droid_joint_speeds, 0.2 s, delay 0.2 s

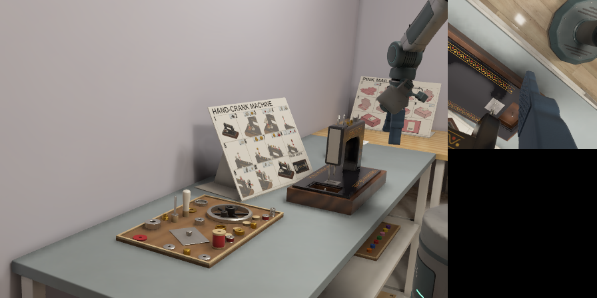R joints 74 17 113 0 50 -73, 164 -452 207, 0 0 -100, 0 100 0, 90. Torso joints 167. Base. Camera 498 1157 521, 10 -97 -23, -99 -11 5

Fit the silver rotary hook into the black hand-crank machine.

[-0.31, 0.03, 0.07, 0.00, -0.10, 0.40, 0.45, 0.000, 0.000, 0.000, 0.00]
